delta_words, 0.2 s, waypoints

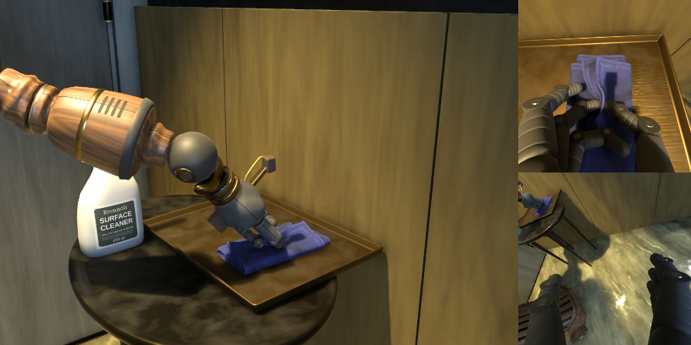R -136 322 40, 44 62 66, 63 31 -71, 126, tips 0 -75 145, 23 74 147, 0 74 147, -23 74 147. L 22 405 845, 53 76 37, 51 6 -86, 3, tips 0 7 142, 23 -41 146, 0 -14 144, -23 22 97. Camera 1063, 0 32 95, 100 1 0

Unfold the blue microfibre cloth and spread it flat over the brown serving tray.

L left 1 down 1 away 1 tipaway 0 close 3t500489495i500500500m500512495r500500500
